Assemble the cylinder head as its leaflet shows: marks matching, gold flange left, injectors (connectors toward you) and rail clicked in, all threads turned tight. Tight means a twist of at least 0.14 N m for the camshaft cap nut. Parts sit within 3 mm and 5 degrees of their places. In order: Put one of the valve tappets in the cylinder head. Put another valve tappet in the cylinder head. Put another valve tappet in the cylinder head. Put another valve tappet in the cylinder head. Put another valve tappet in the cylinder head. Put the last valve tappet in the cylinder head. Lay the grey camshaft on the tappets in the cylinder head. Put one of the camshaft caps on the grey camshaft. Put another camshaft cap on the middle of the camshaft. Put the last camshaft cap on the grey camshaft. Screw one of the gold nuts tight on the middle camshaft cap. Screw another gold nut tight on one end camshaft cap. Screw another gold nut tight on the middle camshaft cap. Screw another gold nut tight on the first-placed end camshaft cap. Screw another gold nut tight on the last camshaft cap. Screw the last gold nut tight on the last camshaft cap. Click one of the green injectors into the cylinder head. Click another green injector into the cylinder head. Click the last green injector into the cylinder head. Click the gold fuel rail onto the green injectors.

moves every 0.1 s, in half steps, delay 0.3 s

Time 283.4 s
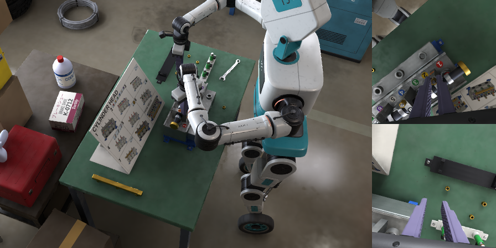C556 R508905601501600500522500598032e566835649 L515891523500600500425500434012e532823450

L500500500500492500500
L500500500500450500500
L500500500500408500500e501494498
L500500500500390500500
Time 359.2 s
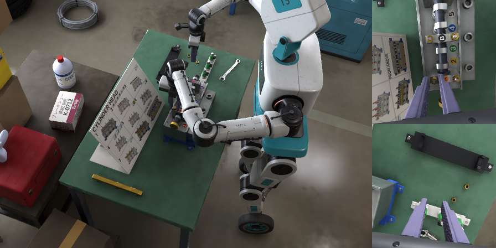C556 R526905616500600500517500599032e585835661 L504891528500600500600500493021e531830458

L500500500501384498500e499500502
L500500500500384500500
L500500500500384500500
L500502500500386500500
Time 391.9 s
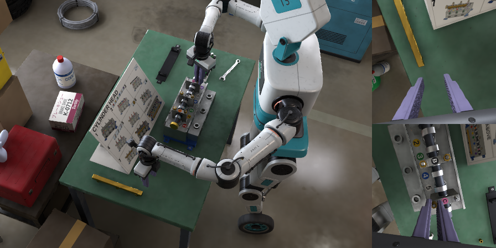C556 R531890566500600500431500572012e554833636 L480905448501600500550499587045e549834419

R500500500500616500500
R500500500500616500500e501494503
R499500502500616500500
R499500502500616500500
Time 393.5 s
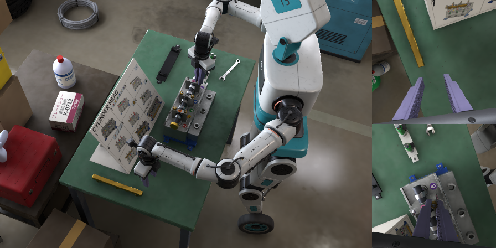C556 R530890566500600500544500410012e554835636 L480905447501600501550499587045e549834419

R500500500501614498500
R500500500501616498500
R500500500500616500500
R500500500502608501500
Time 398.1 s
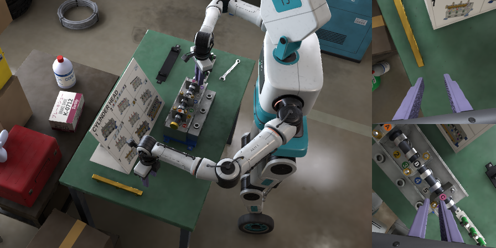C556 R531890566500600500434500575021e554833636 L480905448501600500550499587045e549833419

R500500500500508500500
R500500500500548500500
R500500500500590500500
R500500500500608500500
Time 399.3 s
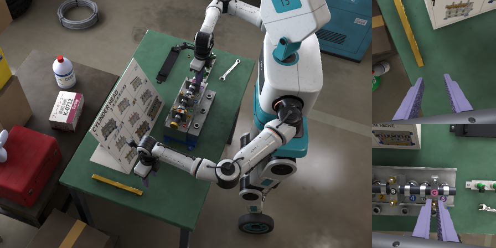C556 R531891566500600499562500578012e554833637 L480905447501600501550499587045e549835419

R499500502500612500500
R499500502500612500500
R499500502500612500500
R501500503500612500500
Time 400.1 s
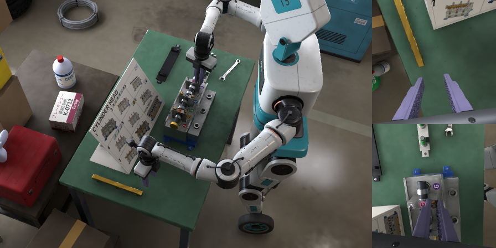C556 R530891566499600499570500429012e554834637 L480905447501600501550499587045e549835419

R501500503501612498500
R502500501501610498500
R502500501501604498500
R502500501502566501500
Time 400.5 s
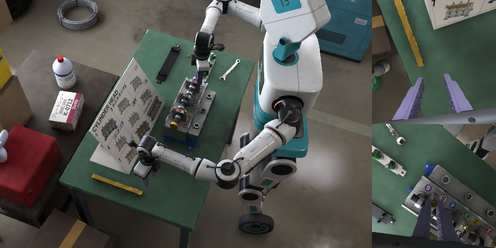C556 R530891566499600500493500400012e554835636 L480905447501600501550499587045e549835419

R502500501502526501500
hold
hold
R500500500499502497512
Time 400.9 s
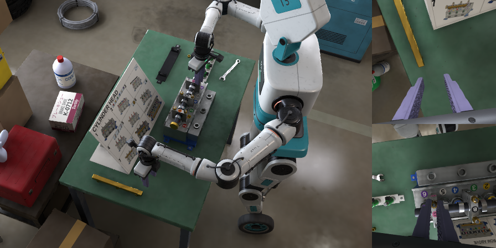C556 R530891566499600500439500421012e554836636 L480905447501600500550499587045e549835419

hold
R500500500500502500500
hold
hold
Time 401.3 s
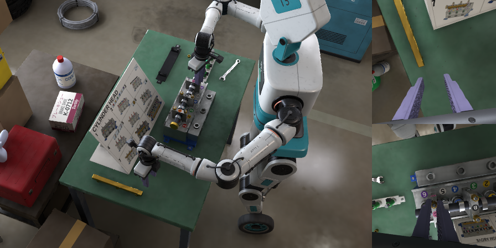C556 R530891566500600500438500422012e554836636 L480905448501600500550499587045e549835419

hold
R500498500
R500486500
R499472502
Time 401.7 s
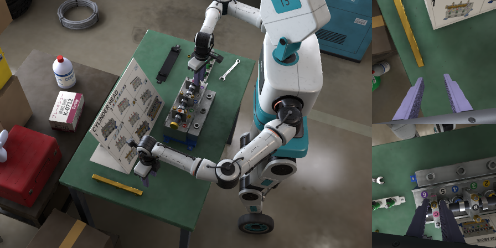C556 R530891566500600500437500422024e554836636 L480905448501600500550499587045e549835419

R498468510500506500500e503476508
R497474525500516500508e514472520
R495492554500524500500e530482539
R492512583501530498500e550498560
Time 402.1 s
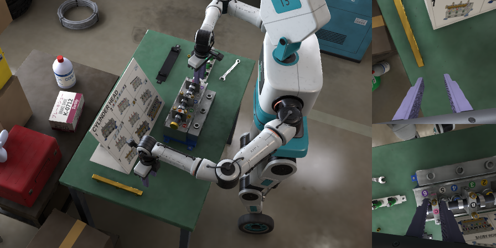C556 R530886567500600500436500423024e554833637 L480905447501600501550499587045e549834419

R486526606501532498500
R484534616500532500500
R486546621500530500500
R484548620500528500500
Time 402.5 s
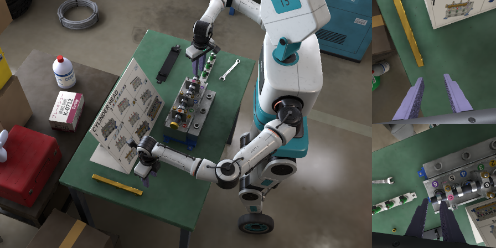C556 R528887583500600500421500438032e564831648 L480905448500600501550499587045e549834419

R485552618502526501500
R485556618502526501500
R486558617502528501500
R485562612502530501500
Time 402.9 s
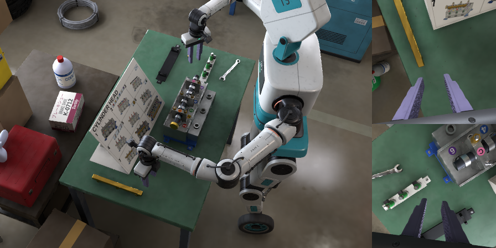C556 R525898610500600500410500457032e581834659 L480905448500600501550499587045e549834419

R487570602502530501500
R490576588502530501500
R492576561501526503500
R494572532501518503500e499512497
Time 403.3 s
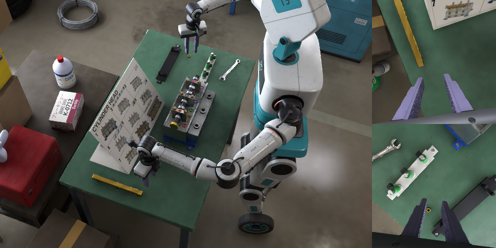C556 R522912634501600500402501478032e590837663 L480905448500600501550499587045e549834419

R498554512500510500500
R499532502
R501516498
hold
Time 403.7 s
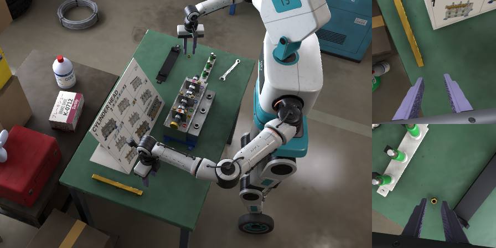C556 R521927643501600500400501492032e590840663 L480905448500600500550499587045e549834419

hold
hold
R498506499501502503500
R498512499
R500510500
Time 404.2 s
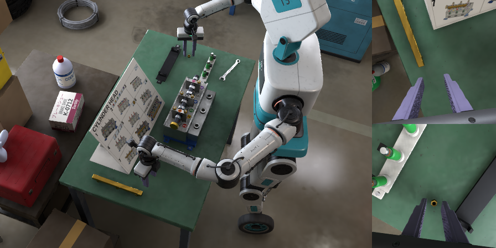C556 R521929643501600500400501493032e590840663 L480905447501600500550499587045e549834419

R500506500
R500506500
R500506500
hold
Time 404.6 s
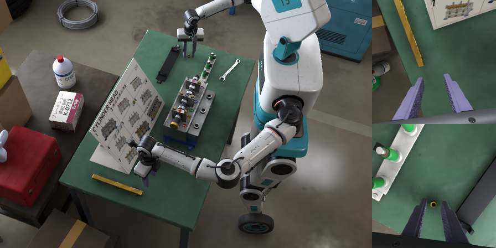C556 R521931643499600501400499493032e590841663 L480905448501600500550499587045e549834419

hold
R501500498500500500468
hold
hold
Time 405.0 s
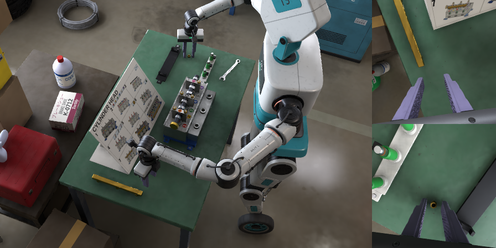C556 R521931643499600501400499493032e590841662 L480905448501600500550499587045e549834419

hold
hold
hold
hold
hold
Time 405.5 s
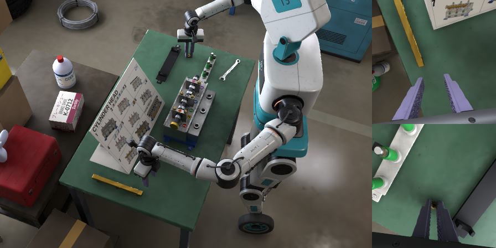C556 R521931643499600501400500493012e590841662 L480905448501600500550499587045e549834419

R500488500
R500474500500494500500
R499462497500476500500
R498456493500454500500
R501456485500432500500
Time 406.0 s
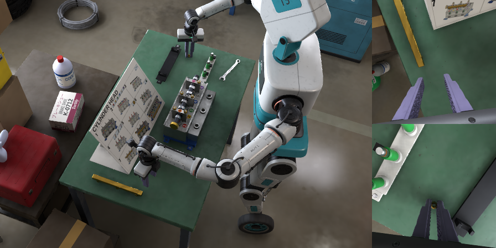C556 R521929643499600501400499492012e591840663 L480905448501600500550499587045e549834419

R500456477500414500500
R499458468501406498500
R497460463501404498500
R497464458498404499500
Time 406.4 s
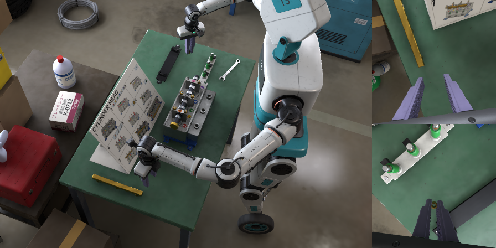C556 R521918639499600501421499439012e592838664 L480905448501600500550499587045e549834419

R498466454498404499500e486486497
R499466452500406500500
R498466448500408500500
R499468446500408500500
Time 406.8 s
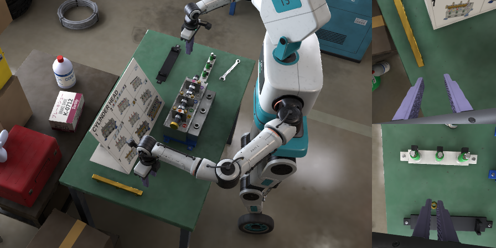C556 R520911630499600500473499404012e589836663 L480905448501600500550499587045e549834419

R499468446500406500500
R498470444498408499500
R498470444498408499500
R498470444500408500500
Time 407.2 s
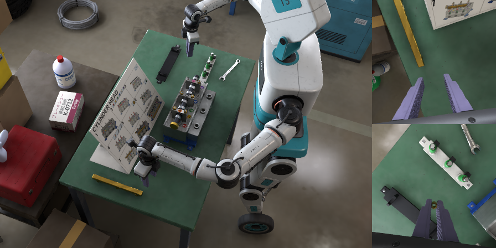C556 R520903617499600500550500413012e584834661 L480905448501600500550499587045e549834419

R499470442500410500500e463486480
R499472442500410500500
R499472442500408500500
R499472442500408500500
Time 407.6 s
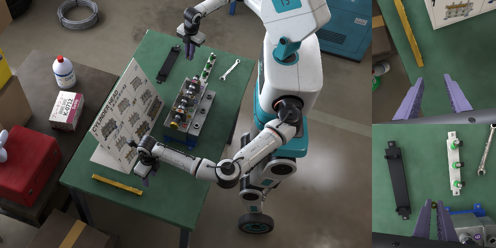C556 R520897606500600499590500457012e576833657 L480905448501600500550499587045e549834419

R498472444498408499500
R498476444499408497500
R497476445500406500500
R496476447500406500500
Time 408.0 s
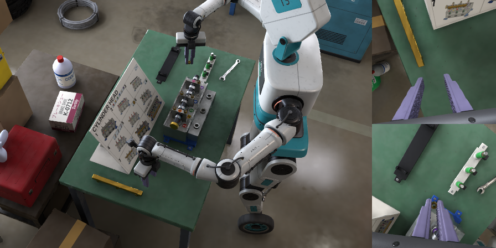C556 R519891594500600499597500526012e568831651 L480905447501600500550499587045e549834419

R498478448500404500500
R499482452500404500500e471486470
R497484456500402500500
R498486459500402500500
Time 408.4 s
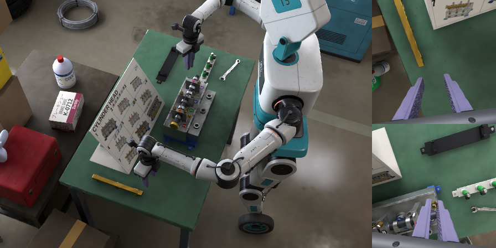C556 R519886582501600500556499583012e560829644 L480905447501600500550499587045e549834419

R499488463500402500500
R498492471499410502500
R499498480498422499500
R500504489500440500500
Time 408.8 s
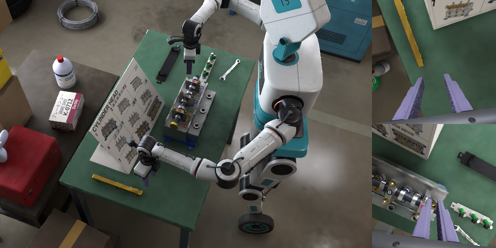C556 R518882572501600501477499597012e554827637 L480905447501600500550499587045e549835419

R500508494500460500500
R501514498500480500500
R500518500
R500514500500498500500
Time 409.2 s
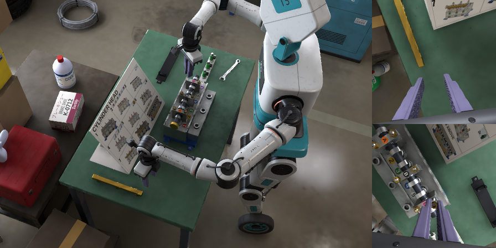C556 R518883570501600501442500582012e553828635 L480905448501600500550499587045e549835419

hold
hold
hold
R501502503
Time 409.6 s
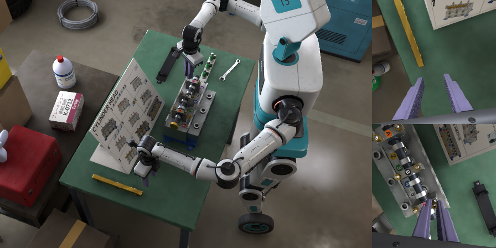C556 R518886570501600501439500580012e553829635 L480905447501600500550499587045e549835419

R501508503
R502514501
R500518500
R500516500
R500512500
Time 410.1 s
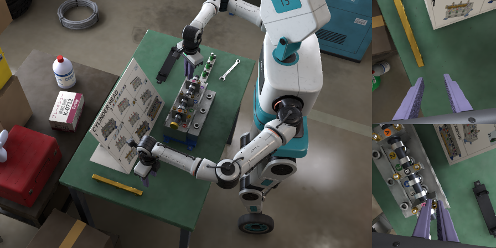C556 R519888570501600501440500580012e553830635 L480905448501600500550499587045e549835419

R500506500499500502500
hold
hold
R500504500500548500500
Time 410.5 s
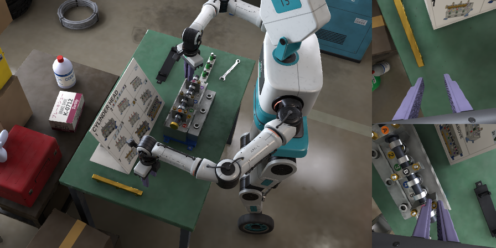C556 R519889570500600501439500580012e553831635 L480905447500600501550499587045e549834419

R499504502500596500500
R499504502500614500500
R499504502500616500500e504496506
R499504502500618500500
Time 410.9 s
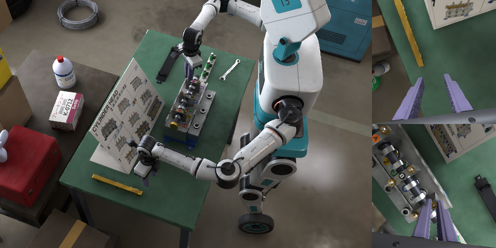C556 R519889570500600500470500595012e553832636 L480905447500600501550499587045e549835419

R499504502500618500500
R499504502500616500500
R499504502500616500500
R499504502500616500500
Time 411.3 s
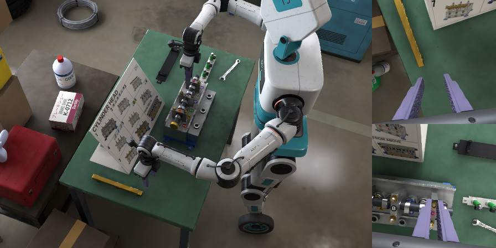C556 R519890570501600500554500584012e554831636 L480905447500600501550499587045e549834420

R499504502500616500500
R500504500500616500500
R500504500500616500500
R500502500500616500500e502496505
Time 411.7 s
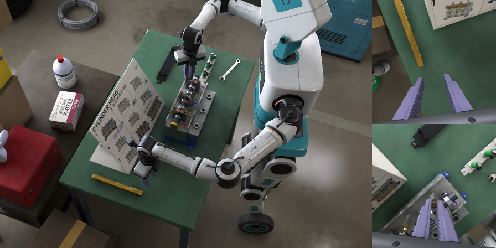C556 R519890570500600499599500513012e554832636 L480905447500600501550499587045e549834420

R500500500500616500500
R500500500500616500500
R500500500500616500500
R500500500500616500500
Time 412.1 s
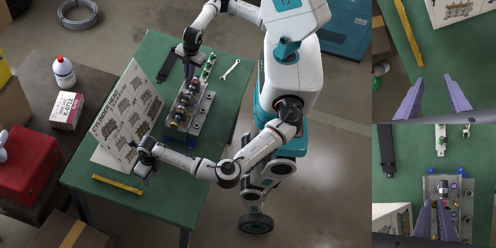C556 R519890570500600499574500432012e554832636 L480905447501600500550499587045e549834419

R500500500500616500500
R500500500500614500500
R500500500500614500500
R500500500500614500500
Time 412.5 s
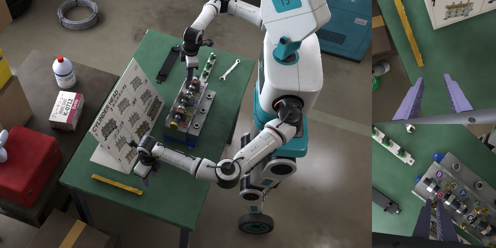C556 R519890570499600500495500400012e554833636 L480905447501600501550499587045e549834419

R500500500500616500500
R500500500500616500500
R500500500500606500500e497496497
R500500500500566500500
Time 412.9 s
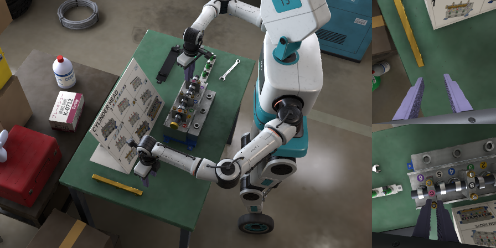C556 R519890570499600500421500439012e554834636 L480905447501600500550499587045e549834419

R500500500500524500500
hold
hold
R500500500500500500510
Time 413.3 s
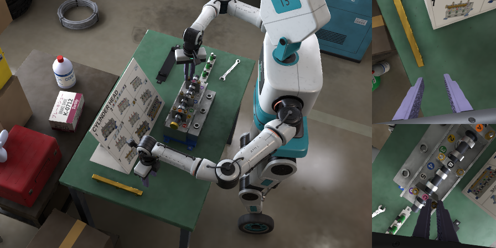C556 R519890570500600501401500486012e554833635 L480905448501600500550499587045e549835419

R500500500500500500509
hold
hold
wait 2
R500500500500492500500
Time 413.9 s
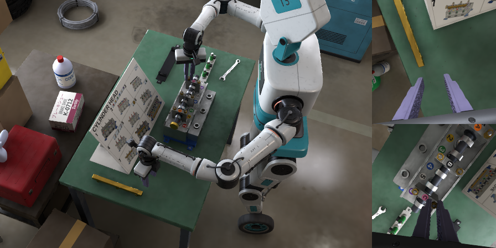C556 R519890570500600501401500486021e554833635 L480905447501600500550499587045e549835419

R500500500500452500500
R499500502500410500500
R499500502500390500500
R500500500500384500500
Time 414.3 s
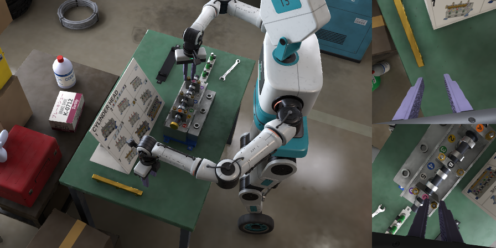C556 R519890570499600500404500471021e554833636 L480905447501600500550499587045e549835419

R500500500500384500500
R500500500500384500500
R500500500500384500500
R500500500500384500500
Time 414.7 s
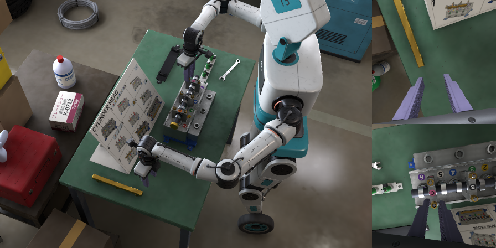C556 R519890570499600500459500409021e554833636 L480905447501600500550499587045e549835419

R500500500500386500500
R500500500500386500500e500492500
R500500500500384500500
R500500500500384500500
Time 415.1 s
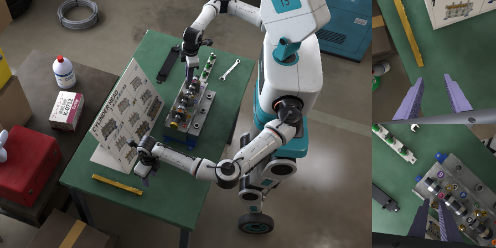C556 R519890570500600500543500410021e554833636 L480905448501600500550499587045e549835419

R500502500500384500500
R500500500500384500500
R500500500500384500500
R500500500500386500500
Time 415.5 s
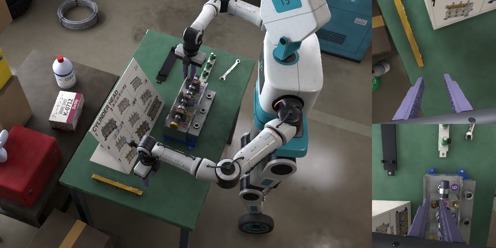C556 R519890570500600500597500475021e554832636 L480905448501600500550499587045e549834419

R500500500501386498500
R500500500501384498500
R500500500500384500500
R502500501500384500500
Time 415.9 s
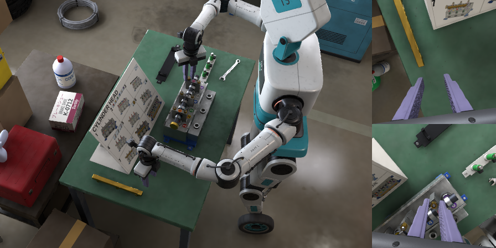C556 R519890570500600500581500558021e554832636 L480905448501600500550499587045e549834419

R500500500500384500500
R500500500500384500500
R500500500500386500500
R500500500500394500479e501494503
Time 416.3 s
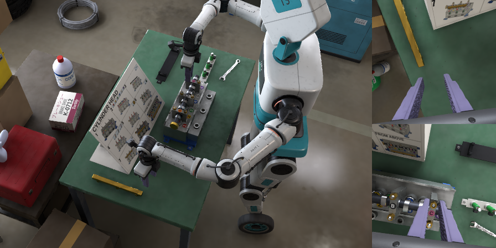C556 R519890570500600500507500600021e554832636 L480905448501600500550499587045e549834419

R500500500500432500500
hold
hold
R500498500500500500500
